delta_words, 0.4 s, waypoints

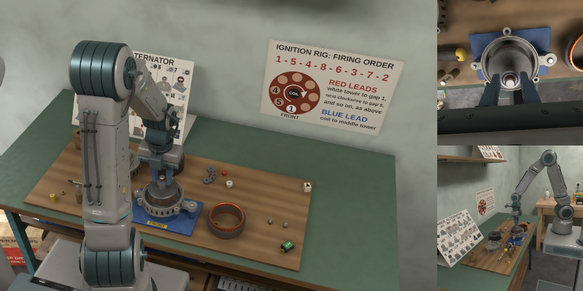R -117 929 890, 0 100 0, 97 0 -26, 31. Base. Camera 1087, 3 67 74, 100 -4 0

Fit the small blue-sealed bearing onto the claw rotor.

R right 1 down 11 tipaway 0 close 11 B500500500
